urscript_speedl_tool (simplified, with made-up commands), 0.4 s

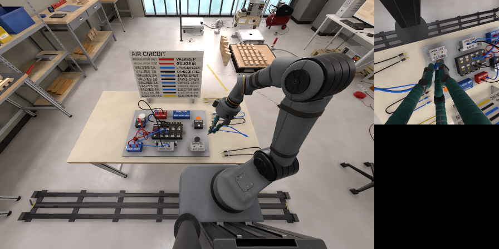R 142 613 358, -30 94 -15, -84 -33 -44, 15. Base. Head 0 57. Camera 842, 0 84 54, 100 0 0

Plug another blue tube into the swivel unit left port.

speedl(in_tool([-0.018, 0.077, 0.037, 0.71, -0.01, -0.08]), a=5)
rq_move(255)
set_base([0.000, 0.000, 0.000])
set_head([0.00, 0.00])
